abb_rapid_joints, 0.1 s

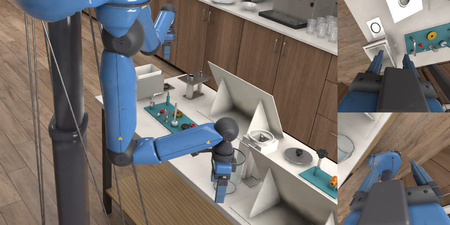R joints 0 -6 118 0 -113 0, 389 -214 182, 0 0 -100, 0 -100 0, 94. L joints 74 36 71 0 -107 -68, 232 754 246, 0 1 -100, 12 -99 -1, 56. Torso joints 817. Base. Camera 151 -1296 1067, 5 87 -49, 100 -2 6
T_ROB_R: MoveAbsJ [-0.2,-5.6,118.4,0.1,-112.7,0.1], vmax, fine, tool0;
T_ROB_R: g_MoveTo 94.0;
T_ROB_L: MoveAbsJ [74.2,36.2,71.3,-0.2,-107.1,-67.6], vmax, fine, tool0;
T_ROB_L: g_MoveTo 55.9;
Set_torso [816.6];
Set_base [0.0,0.0,0.0];

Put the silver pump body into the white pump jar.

T_ROB_L: MoveAbsJ [71.8,37.8,69.6,-0.1,-106.9,-74.1], vmax, fine, tool0;
Set_base [0.1,0.0,0.0];
